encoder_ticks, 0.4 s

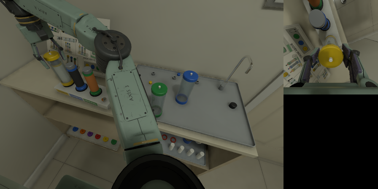R joints -30 109 -79 54 -80 110 -158, 553 532 1024, 0 0 -100, -91 42 0, 66. Torso joints 600. Base. Head 18 49. Camera 230 24 1326, 62 20 -75, 31 -95 0
1708,3288,1151,2659,1134,3301,247,66,600,0,0,2048,2252,2605

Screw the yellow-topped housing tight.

1711,3289,1152,2667,1131,3298,232,47,600,0,0,2048,2252,2604
